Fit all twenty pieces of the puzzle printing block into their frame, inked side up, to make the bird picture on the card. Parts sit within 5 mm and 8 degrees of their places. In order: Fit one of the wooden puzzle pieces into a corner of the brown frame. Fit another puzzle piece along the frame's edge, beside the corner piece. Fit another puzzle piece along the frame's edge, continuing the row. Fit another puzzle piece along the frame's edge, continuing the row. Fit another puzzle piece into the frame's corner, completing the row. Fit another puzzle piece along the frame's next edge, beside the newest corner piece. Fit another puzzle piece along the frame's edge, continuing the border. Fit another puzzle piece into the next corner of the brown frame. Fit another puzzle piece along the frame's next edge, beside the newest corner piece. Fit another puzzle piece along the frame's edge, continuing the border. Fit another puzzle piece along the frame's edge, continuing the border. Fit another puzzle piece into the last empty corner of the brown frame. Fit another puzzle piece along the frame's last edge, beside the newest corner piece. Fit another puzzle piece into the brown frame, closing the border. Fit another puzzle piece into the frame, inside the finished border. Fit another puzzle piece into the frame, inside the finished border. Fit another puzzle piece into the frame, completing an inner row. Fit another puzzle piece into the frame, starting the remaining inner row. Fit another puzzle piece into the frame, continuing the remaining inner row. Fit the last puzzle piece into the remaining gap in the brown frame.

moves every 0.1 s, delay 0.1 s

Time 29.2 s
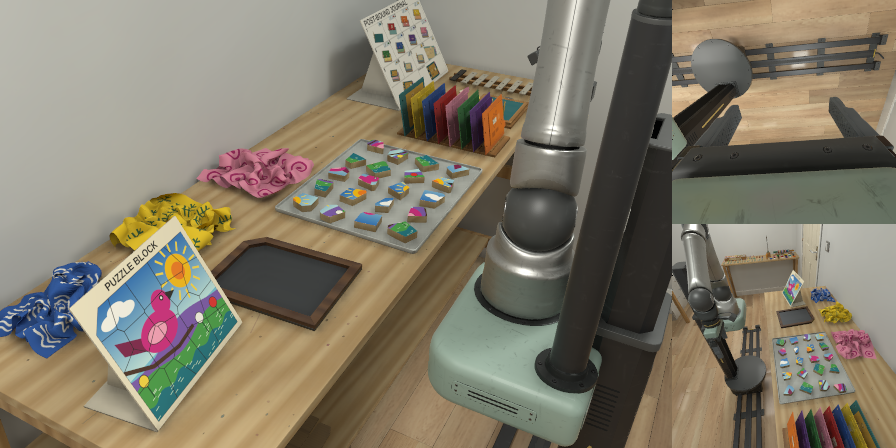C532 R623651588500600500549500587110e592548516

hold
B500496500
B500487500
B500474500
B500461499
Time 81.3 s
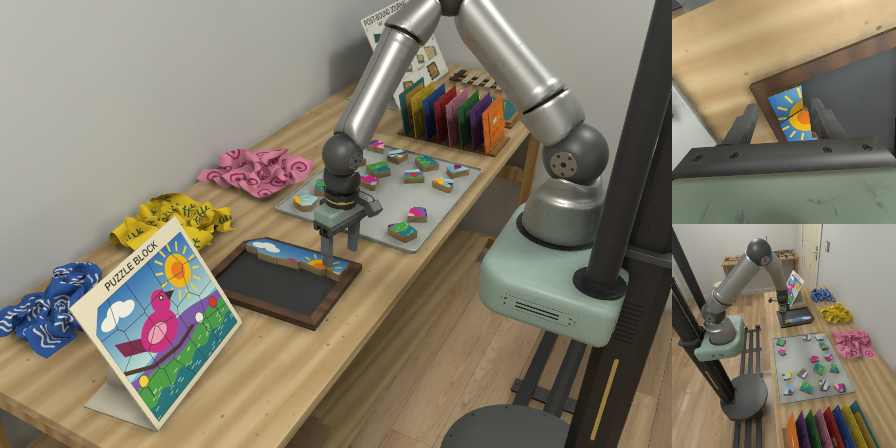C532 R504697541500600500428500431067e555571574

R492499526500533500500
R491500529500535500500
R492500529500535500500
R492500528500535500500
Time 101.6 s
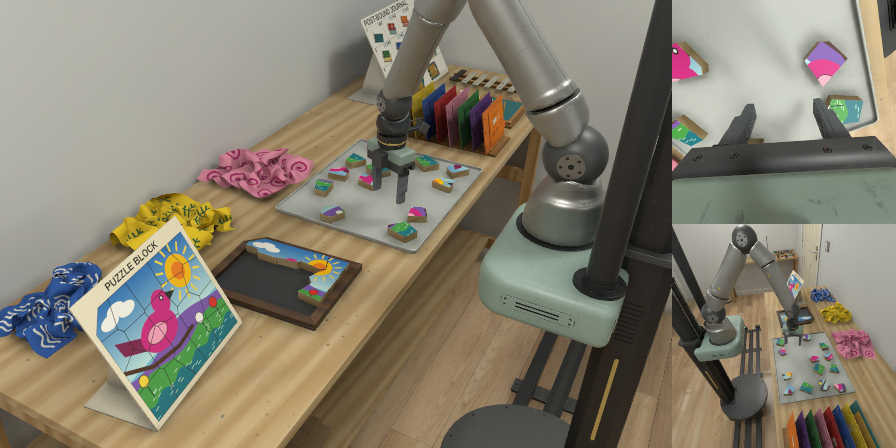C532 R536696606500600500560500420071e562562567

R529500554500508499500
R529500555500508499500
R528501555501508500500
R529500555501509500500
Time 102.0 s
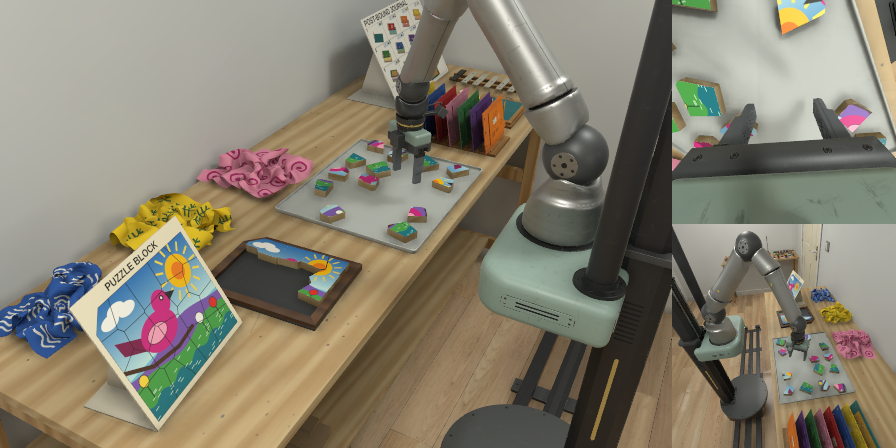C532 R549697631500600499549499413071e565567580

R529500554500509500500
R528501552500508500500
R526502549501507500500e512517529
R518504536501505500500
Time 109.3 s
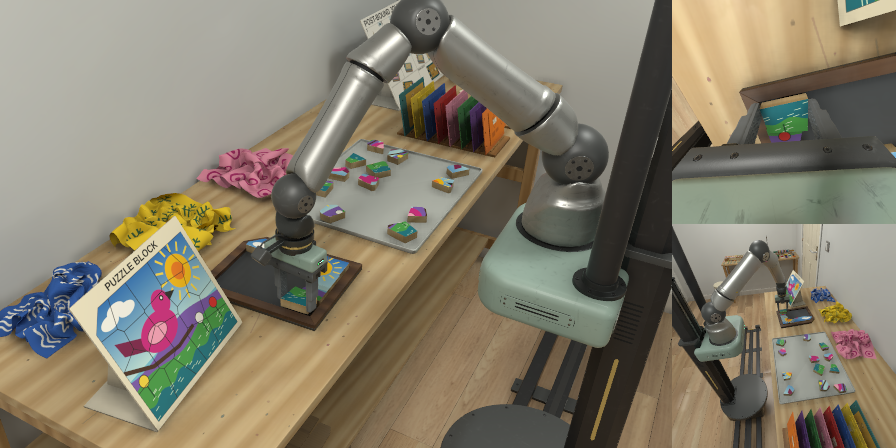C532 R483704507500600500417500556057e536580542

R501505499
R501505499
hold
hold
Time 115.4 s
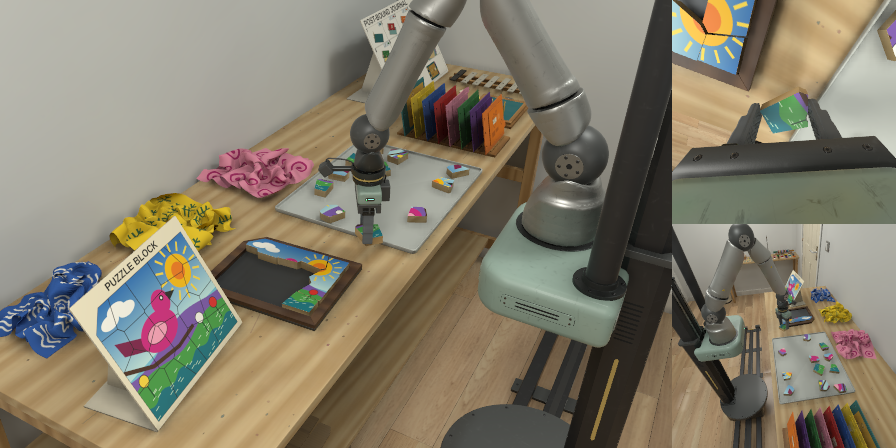C532 R513696553501600500505500600058e557561553

R451500457500525501500
R450500458500524500500
R450500458500524500500
R452501459500523501500
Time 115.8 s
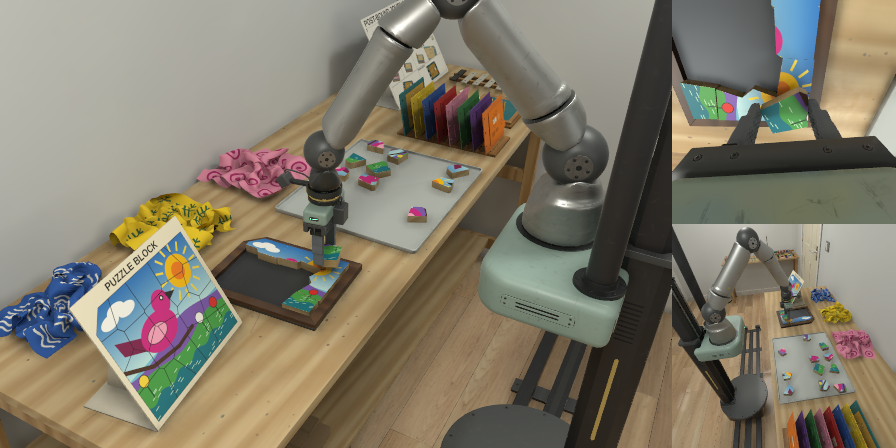C532 R491696534501600500542499591058e545569539

R456503462500522501500
R467506472499517501500
R480507483499510501500
R491506493
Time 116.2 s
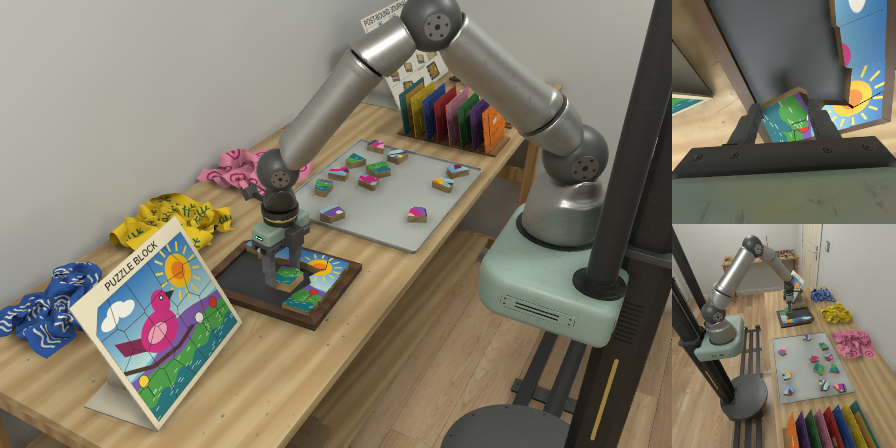C532 R474698519501600500566500575058e538577530

R497504498500501500500
hold
hold
hold
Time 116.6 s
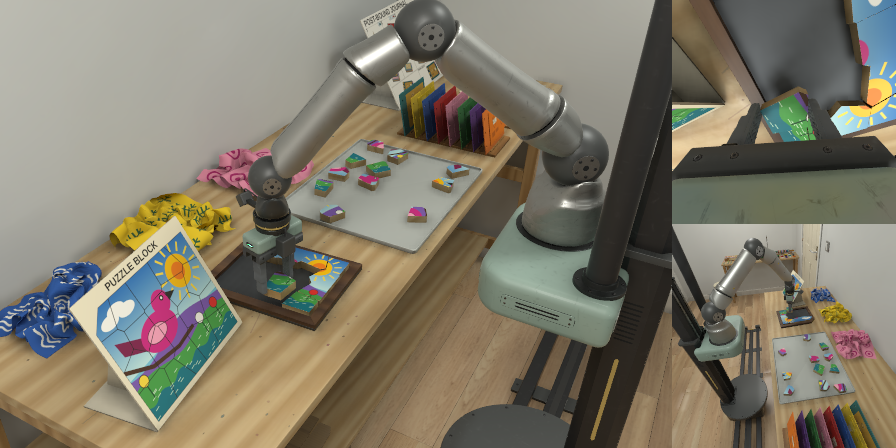C532 R473700518500600500568500573058e537578529

R500501500
R501503501
R501504501
R501505500
R500506500
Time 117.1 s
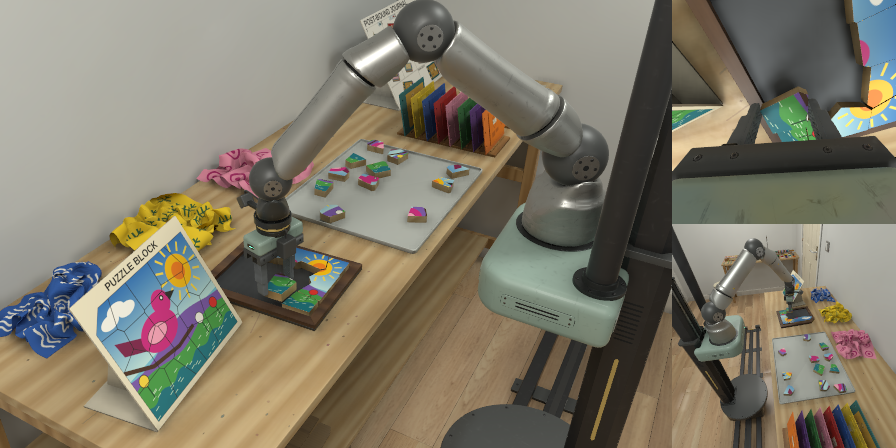C532 R473701518500600499568500573058e536579529

R500506500
R500505500
R500505499
R500506499
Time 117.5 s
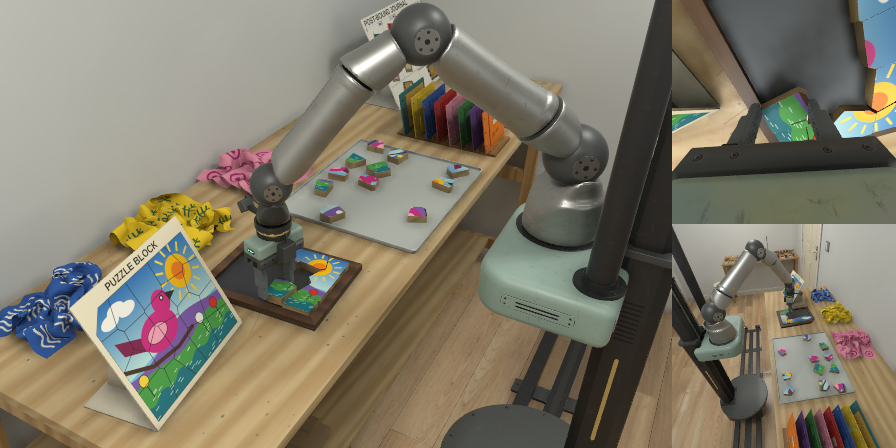C532 R473704518500600500568500573058e535581529

R501506499
R501504499
hold
hold
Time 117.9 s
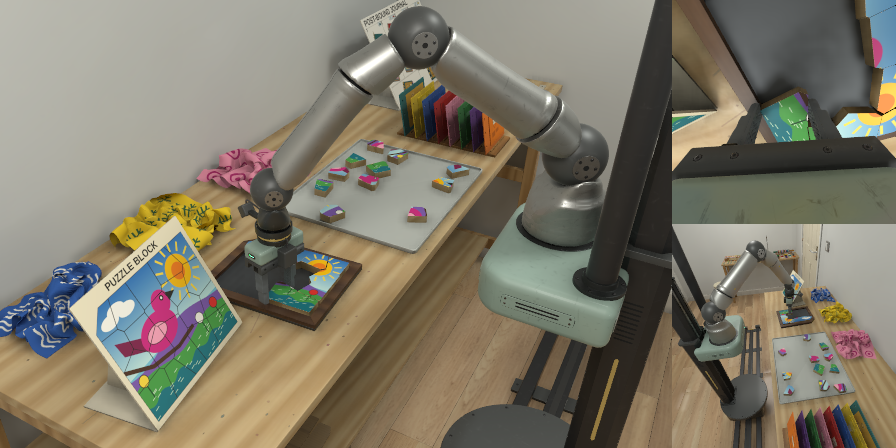C532 R473706517500600500568500573058e534582529

R500500500500500500510
R500500500500500500508
hold
hold
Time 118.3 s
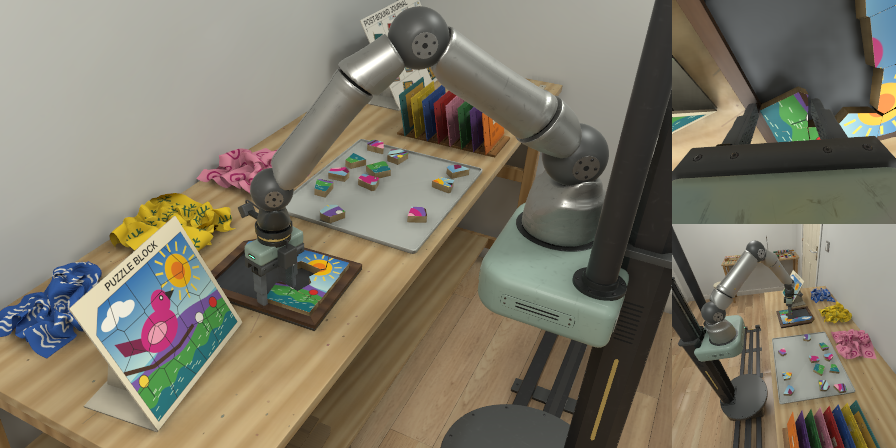C532 R473706517500600500568500573066e534582529

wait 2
R500496500
R500491500
R500485502
R501481507
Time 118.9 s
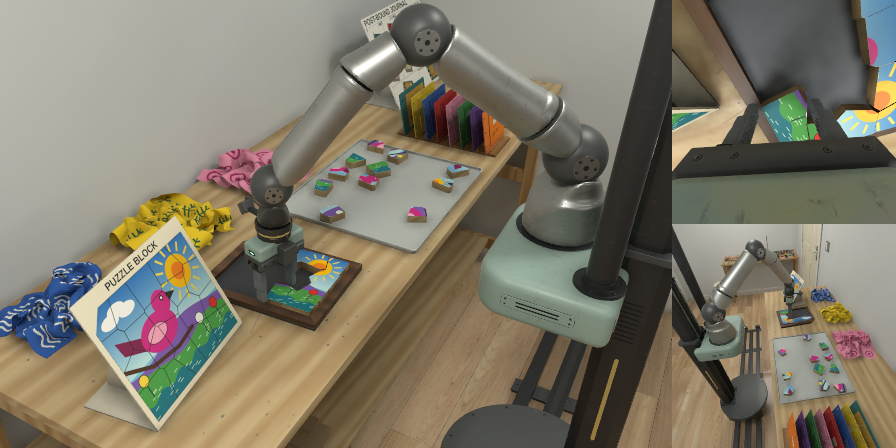C532 R473702518500600500568500573066e536579529

R504483520500498500500
R507489536500497500500
R510495550500496500500
R512499558500495500500
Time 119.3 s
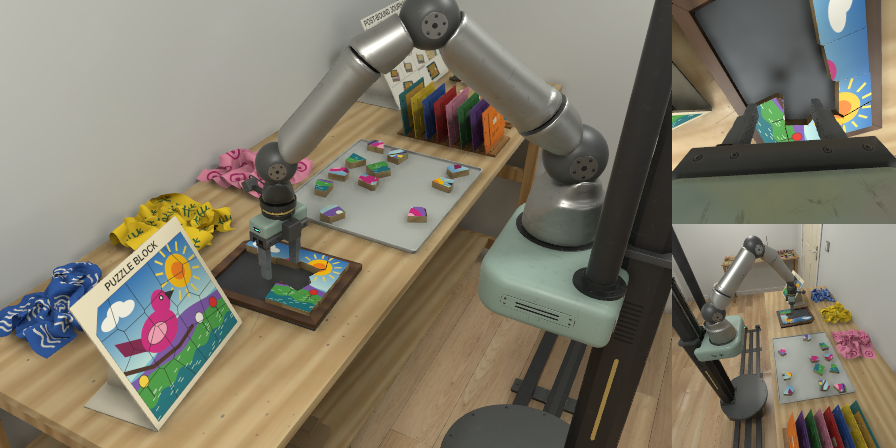C532 R476697532500600500565500576066e540574538

R512500561500495500500
R512500561500495500500
R512500561501495500500
R512500562501495500500
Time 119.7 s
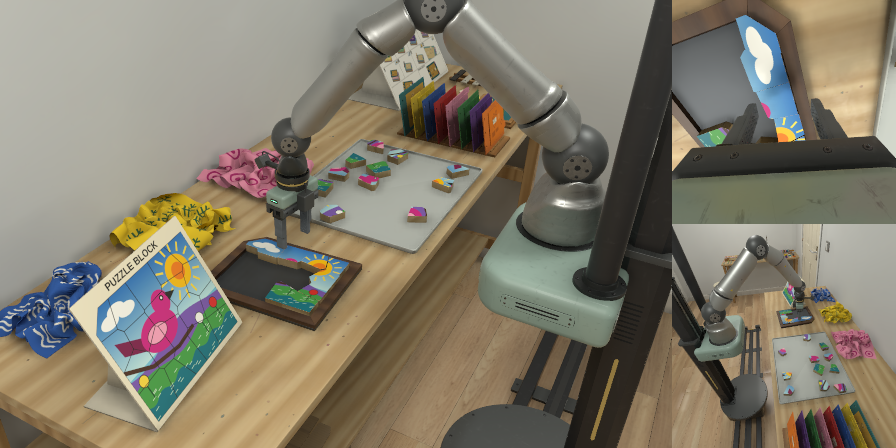C532 R481697560500600500559500581066e543573553

R512500561500495500500
R512500561500495500500
R512500561500495500500
R513500561500496500500e511508536
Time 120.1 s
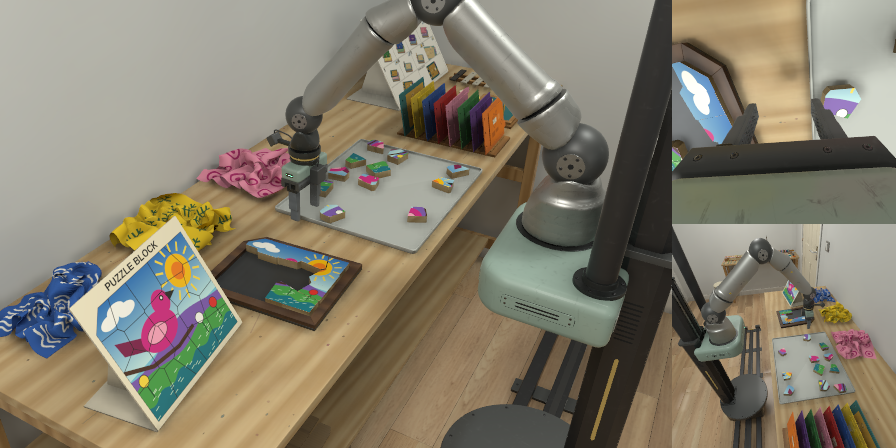C532 R486697587500600500552500585066e547574568

R512500562500496500500e512509535
R512500561501495500500e511511532
R512501558501495500500
R511502554500495500500
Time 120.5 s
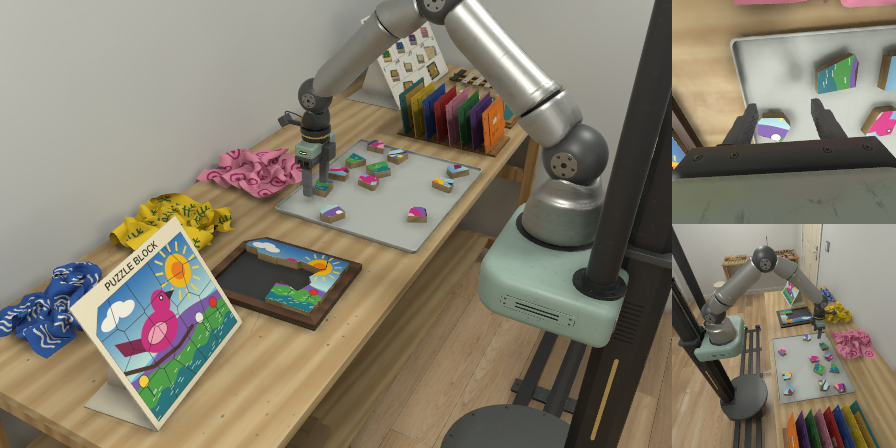C532 R491697614500600500546500589066e553579583

R508505540
R505506525500498500500
R502504512
R500503504
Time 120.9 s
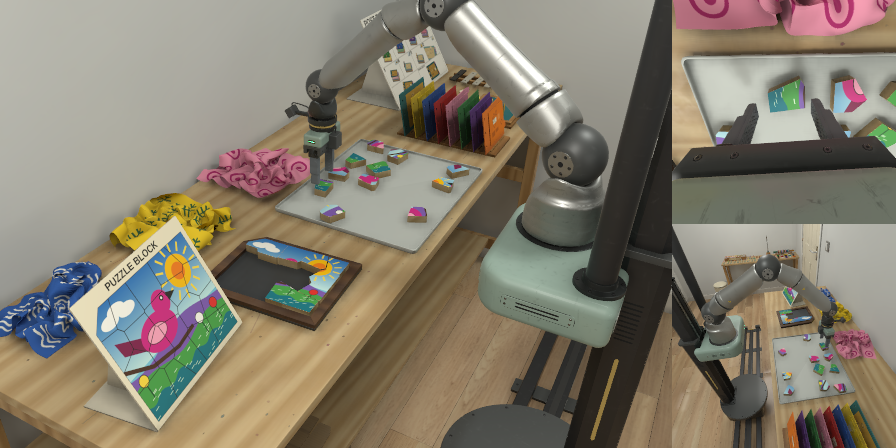C532 R494699627500600499542501591066e554584590

hold
hold
hold
R500505500
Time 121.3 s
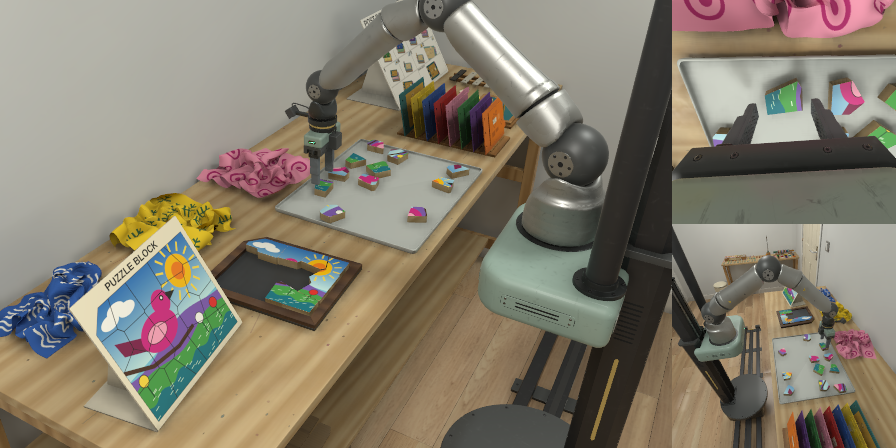C532 R494699627500600500542500591066e554584590

R500511500
R500514500
R500513499
R500510499
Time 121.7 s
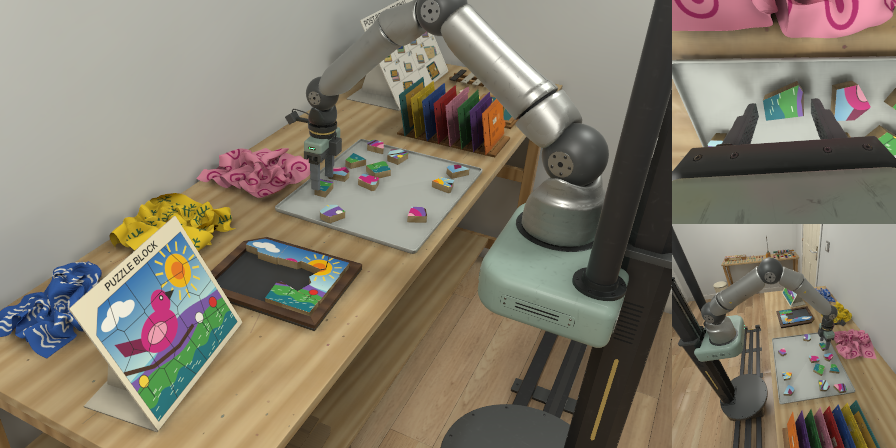C532 R494704627500600500542500591066e552587591

R500507500
hold
hold
hold
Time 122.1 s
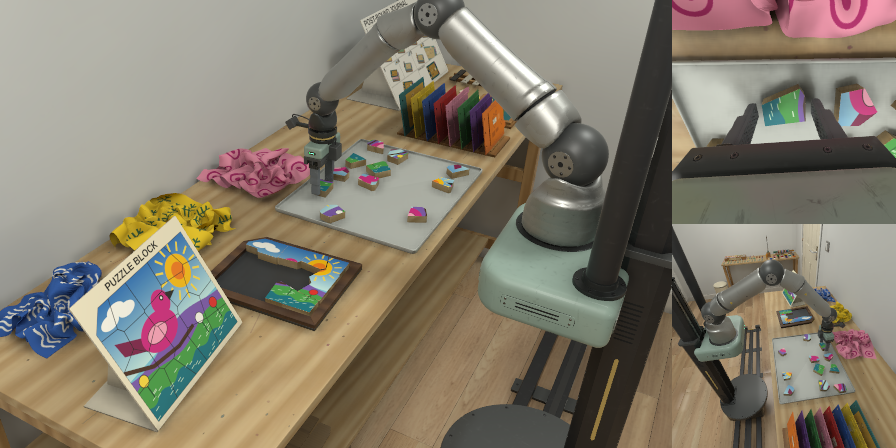C532 R494706627500600500542500591066e552588591

R500500500501500500482
hold
hold
hold
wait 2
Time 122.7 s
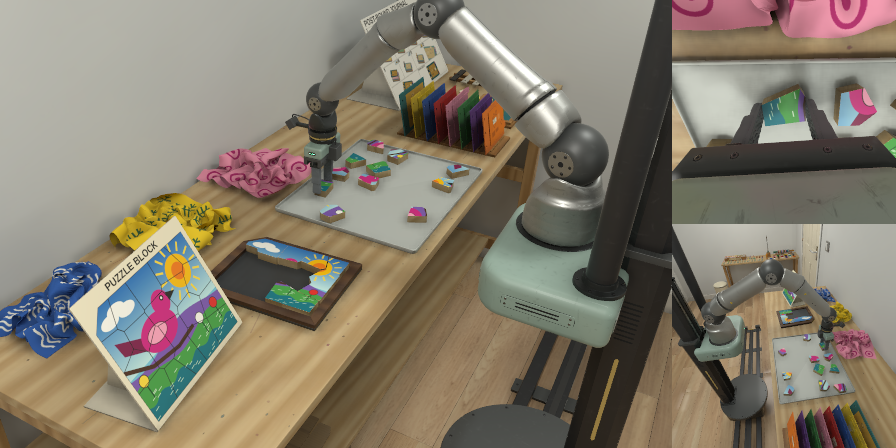C532 R494706627500600501542499591051e552588591

R500496500
R500491500
R500483498
R498479493
R494482480
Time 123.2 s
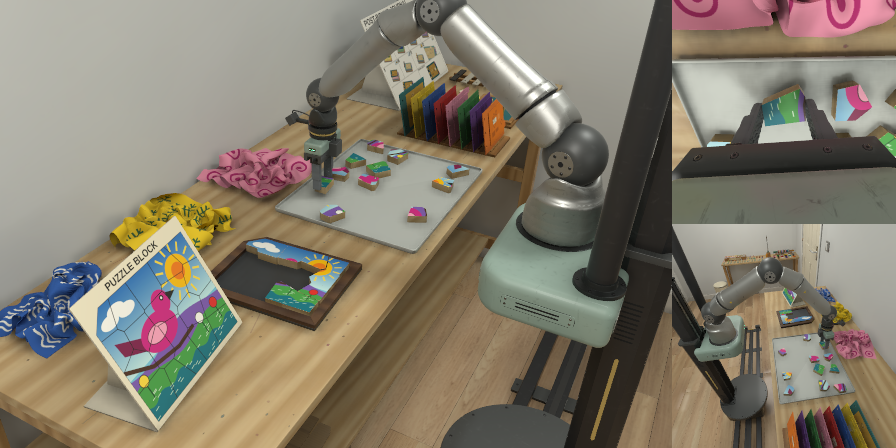C532 R494701626500600501542499591051e553583589

R490488465
R486494452
R484498444
R484500442
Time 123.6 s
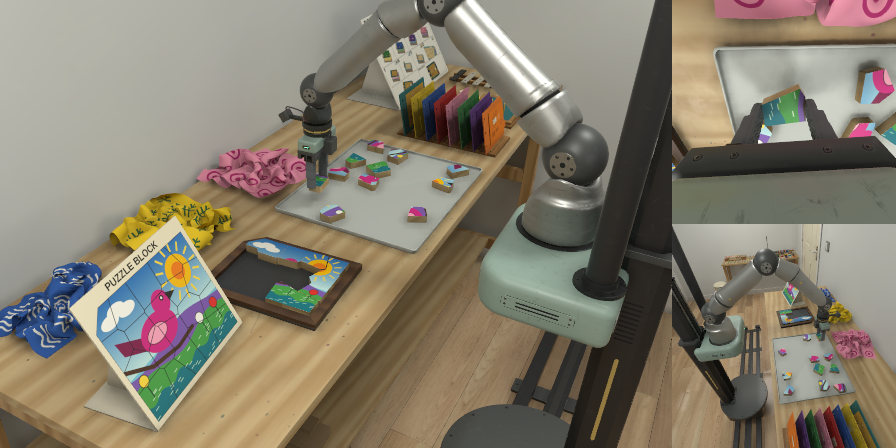C532 R489696609500600501542499591051e550578578

R484500441
R483500441499499500500
R483500441
R484500442
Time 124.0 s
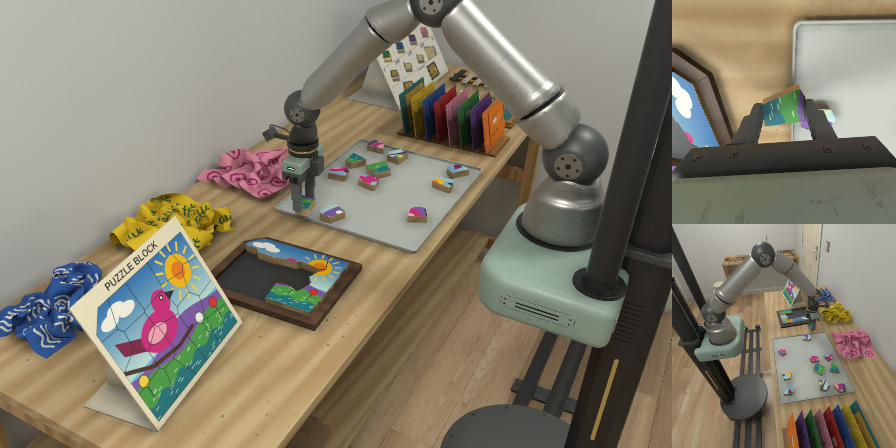C532 R482696582500600500542500591051e545575565

R484500441
R483500441
R483500441
R484500441500499500500
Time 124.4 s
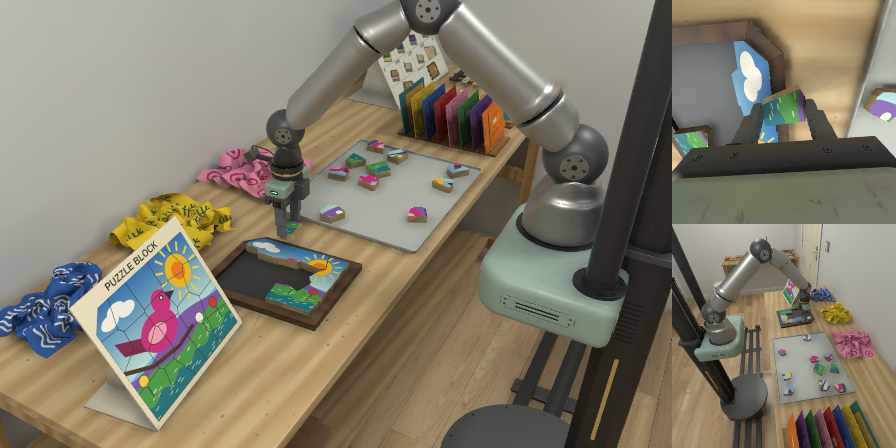C532 R475696556500600500542500591051e540576551

R484500442
R484501443
R485503447
R489505461
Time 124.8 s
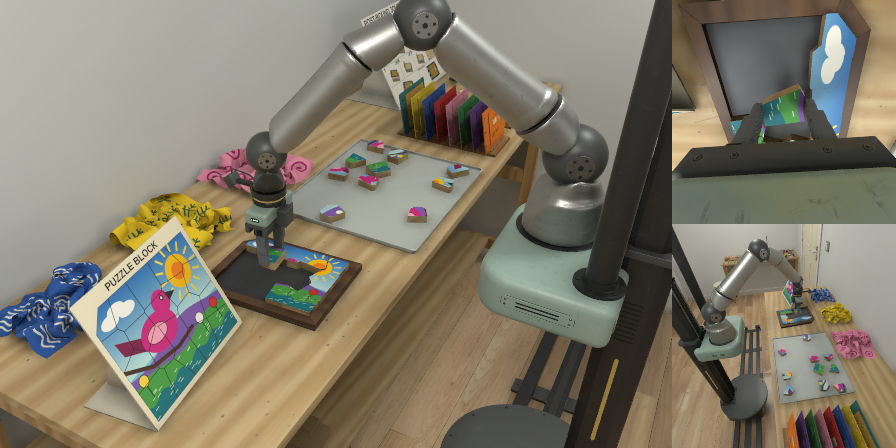C532 R468697530500600500541499591051e535580537

R493507476
R497506489
R499503497
R500502500
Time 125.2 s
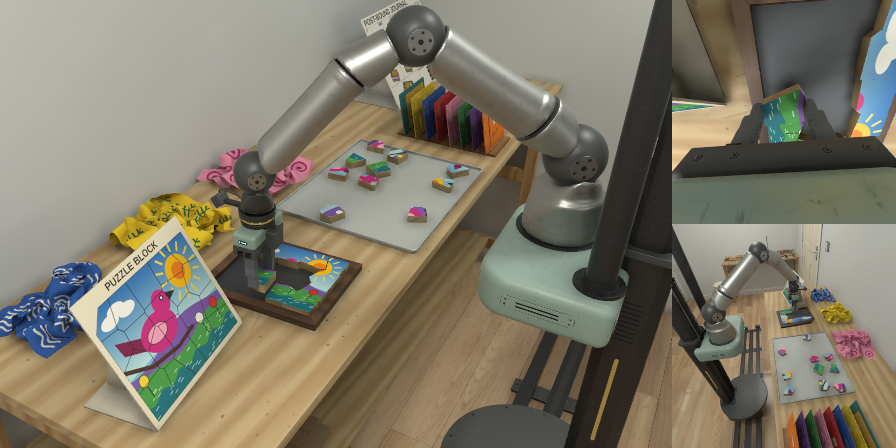C532 R465699521500600500541500591051e534583534

hold
hold
hold
R500501501
R500502501
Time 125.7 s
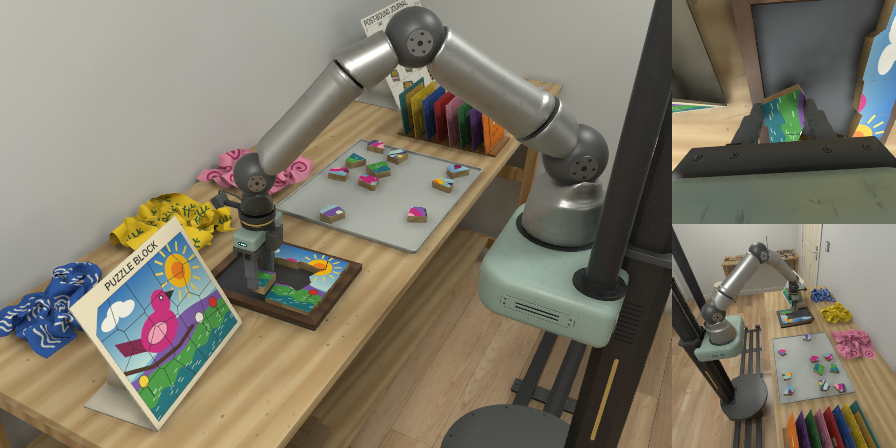C532 R465700521500600500541500591051e533583534

R500504500
R500505500
R500506500
R500506500e498503504
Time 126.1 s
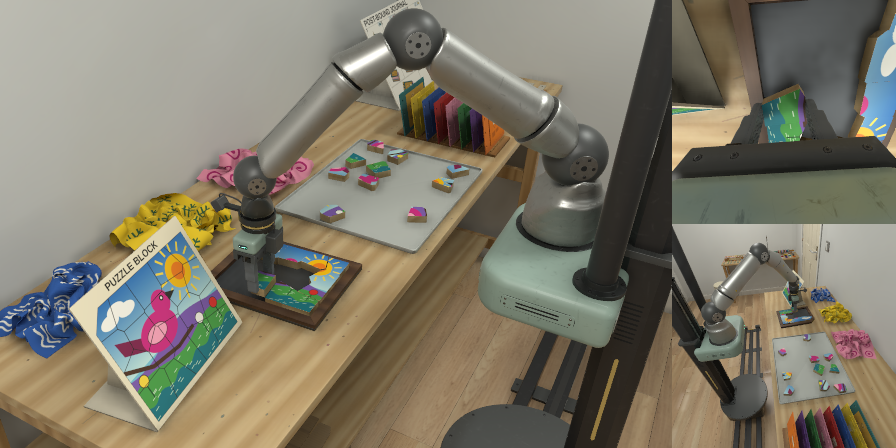C532 R465702521500600500541500591051e532584534

R500505500
R500505500
R501505499
R501506499
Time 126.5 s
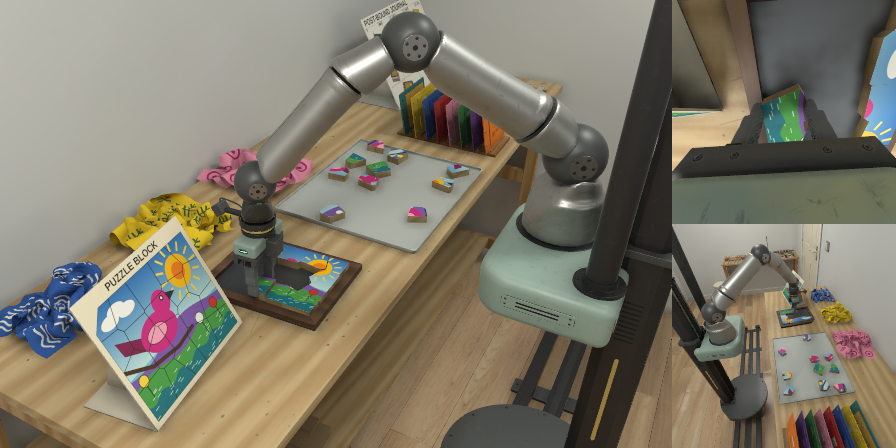C532 R465704521500600500541500591051e532585534

R501505499
hold
hold
hold
R500500500500500500511
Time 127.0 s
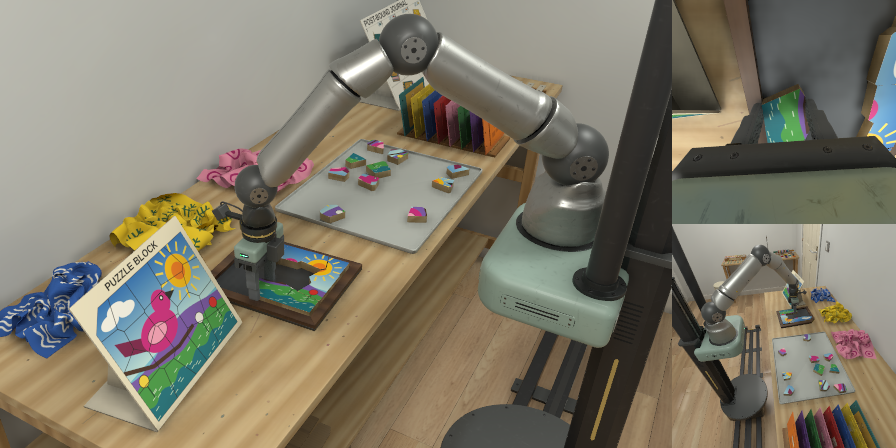C532 R466706521500600500541500591051e531586534

hold
hold
hold
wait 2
R500496500
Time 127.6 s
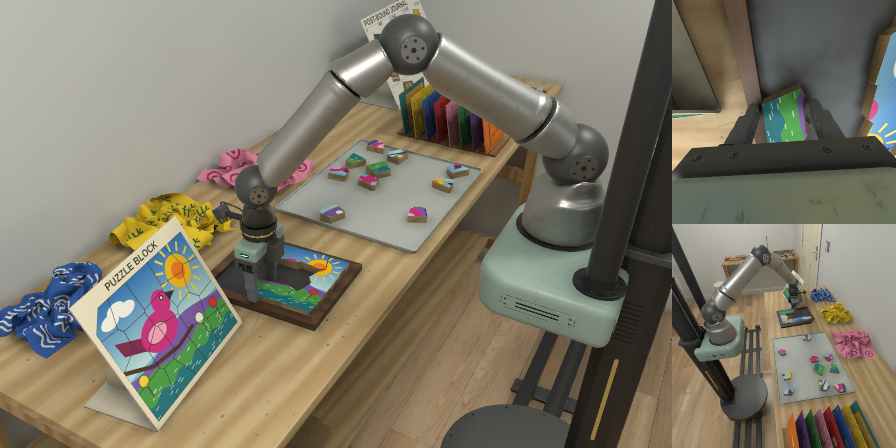C532 R466706521500600500541500591062e531586534

R500491500
R501485502
R502481507500503500500
R507483520500509500500
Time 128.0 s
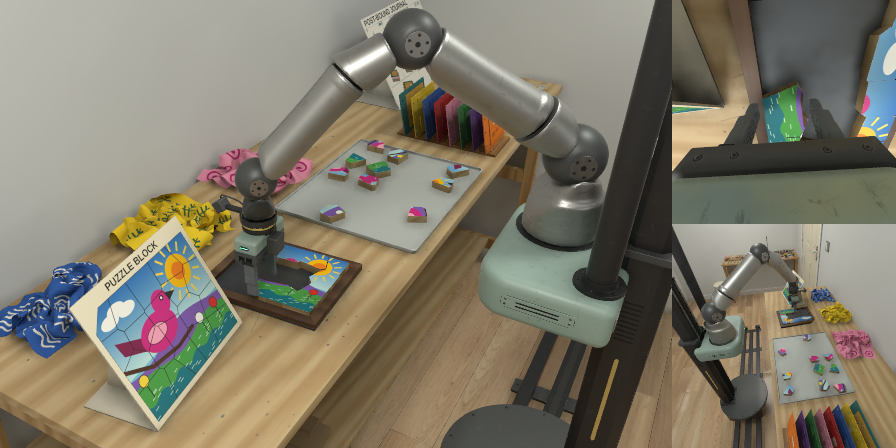C532 R466700522500600500542500591062e534582535

R512489535500515500500
R517495548500521500500
R520498556500524500500
R521500559500526500500
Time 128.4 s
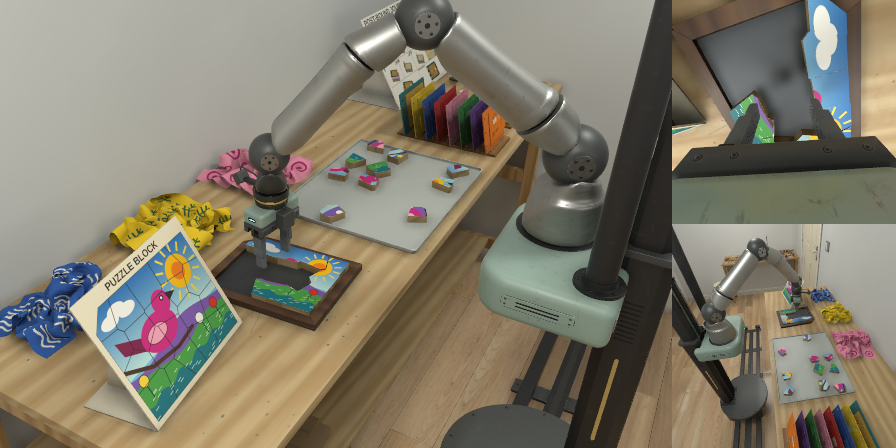C532 R473697542500600500567500574062e539576542

R521500559500526500500
R522500559500526500500
R522500559500526499500
R521500559500526499500
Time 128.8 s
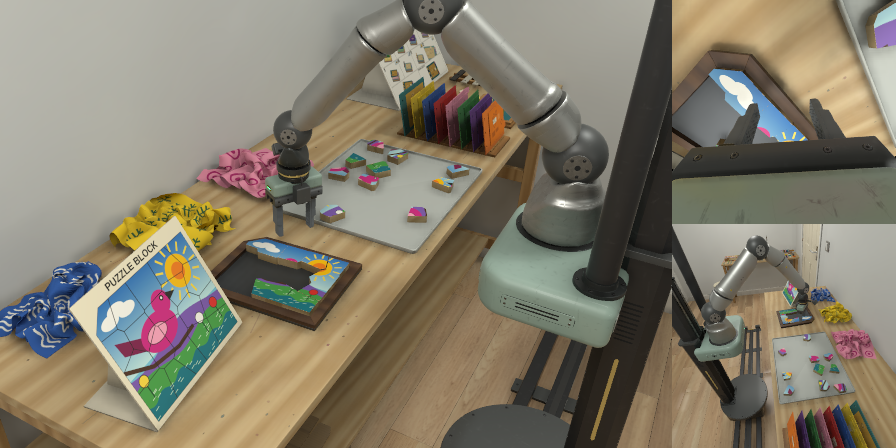C532 R482696568500600500591500541062e543573552

R521500559500526500500
R521500559500526500500
R521500559500526500500
R521500559500526500500
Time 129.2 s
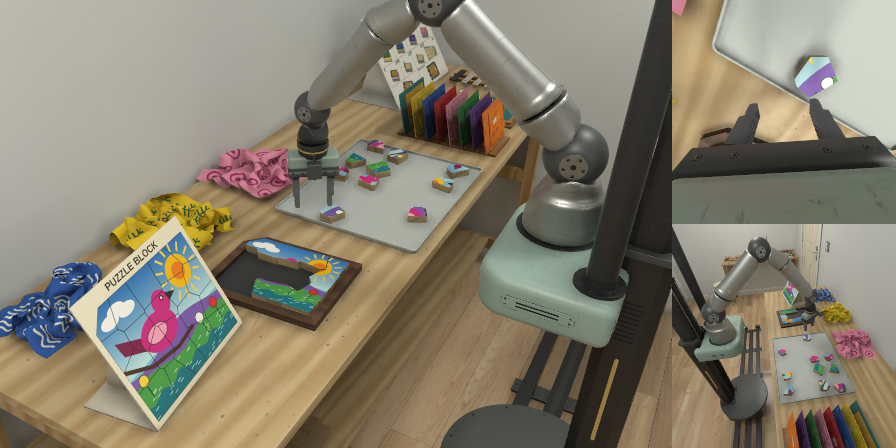C532 R491696595500600500600500502062e546573563

R522500559501526500500
R521500559501526500500
R521500559500526500500
R521501559500526500500
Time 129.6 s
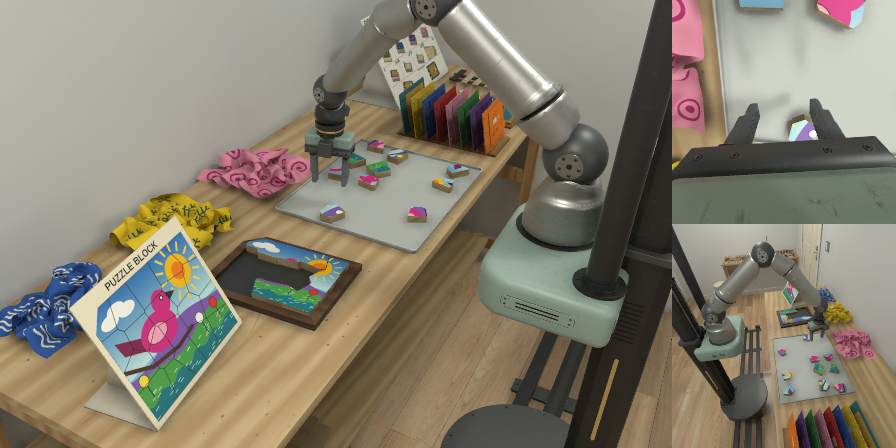C532 R501696621500600500593500462062e548577573

R521500559500526500500
R521500559500525500500
R521500559500525500500
R520501557501525500500
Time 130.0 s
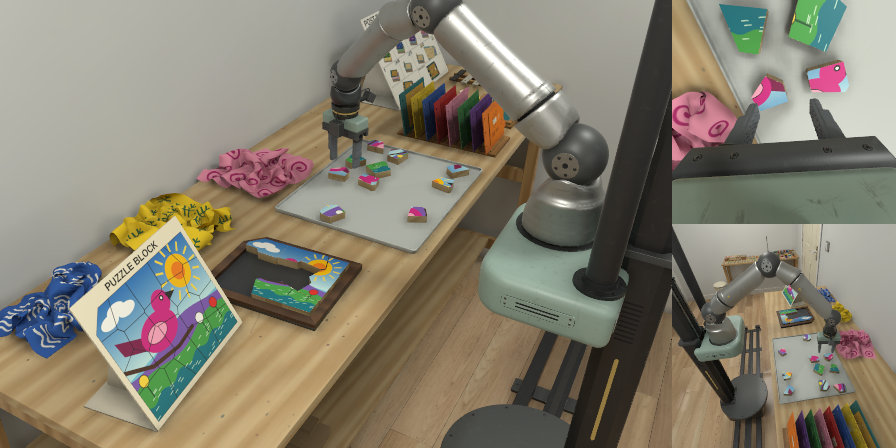C532 R510696648500600499571499429062e549585586

R519502553501523500500
R514505539500517500500
R509506524500511500500
R503505511501505500500
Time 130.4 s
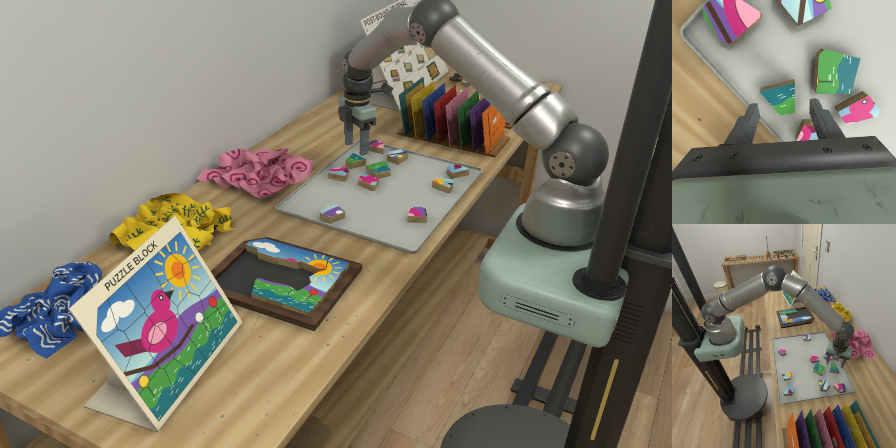C532 R516698665500600499549499413062e550595595

R501503504
hold
R500500499500500500500
hold
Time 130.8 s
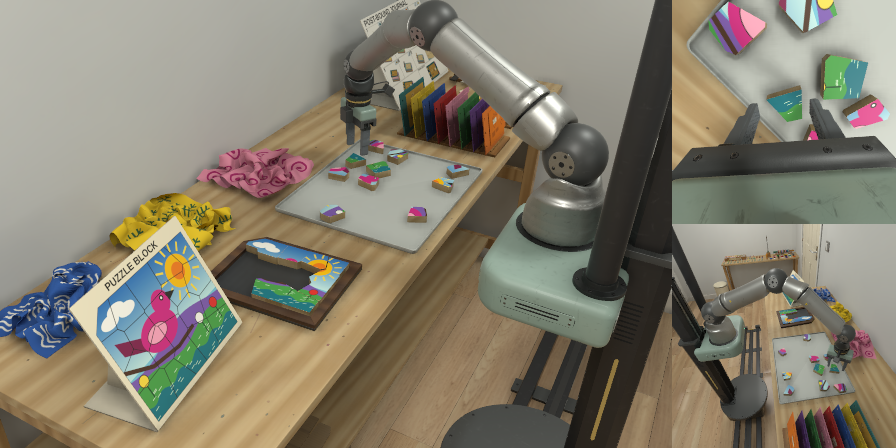C532 R516699666500600500548500412062e550595596

R500500500
R500501500
R500505500
R500509499
R500512500
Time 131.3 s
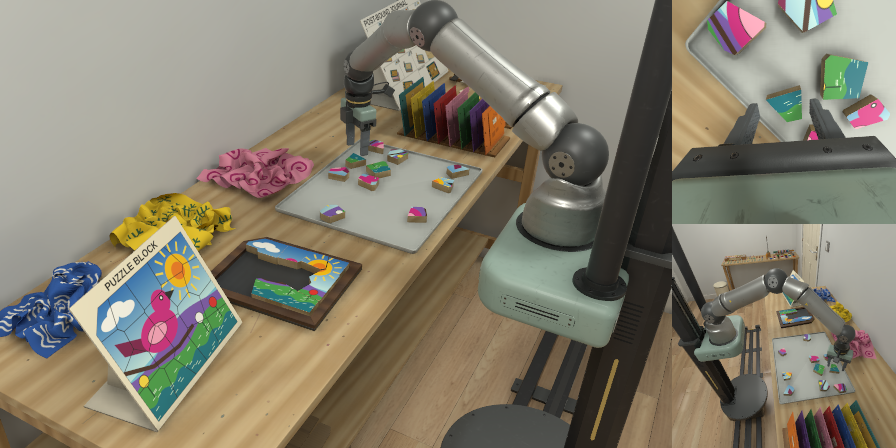C532 R516701666500600500548500412062e550597596

R500512500
R500509500
R500506500
R500503500
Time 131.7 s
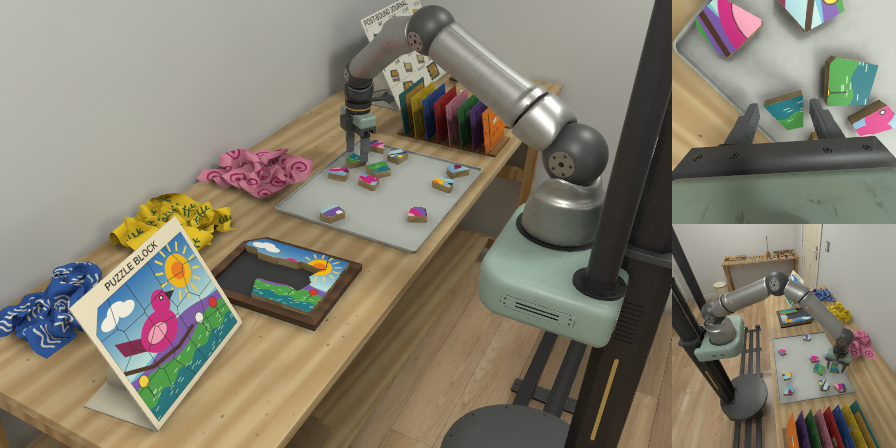C532 R516705666500600500548500412062e549599597

hold
hold
R499500500500500500483
hold
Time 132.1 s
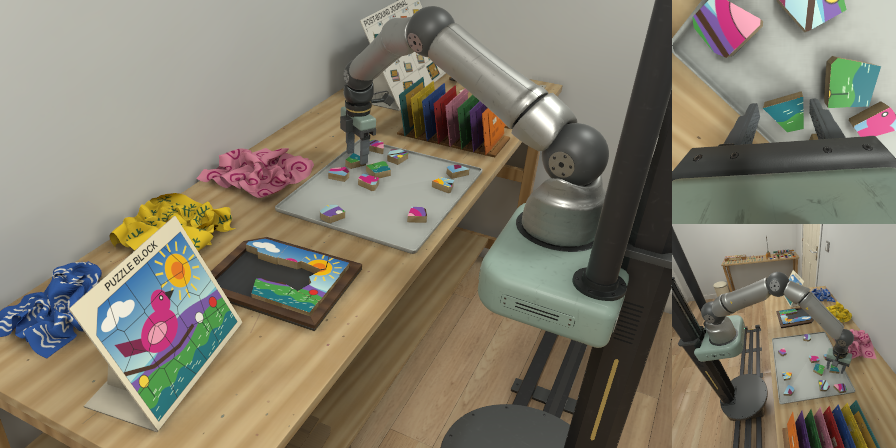C532 R516706666500600500548500412054e549599597

hold
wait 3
R500496500
R500490500
R500483498500499500500
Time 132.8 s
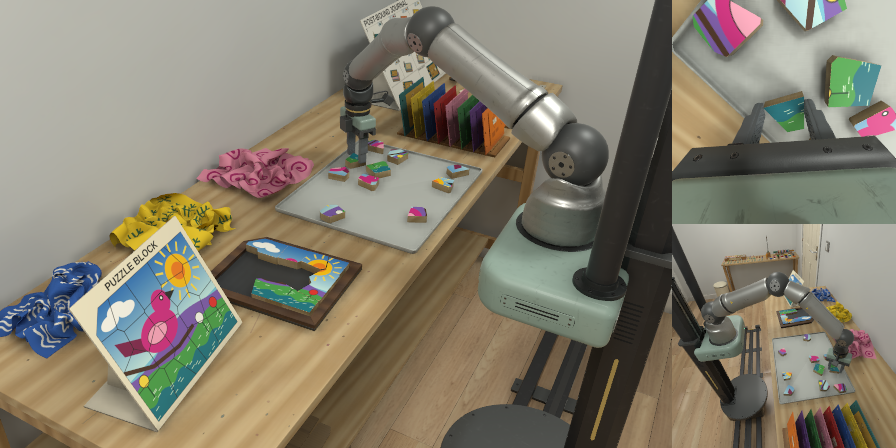C532 R516704666500600500548500412049e549598597

R498480494500496500500
R492482481500487500500e504479489
R486488468500478500500
R482494457500470500500
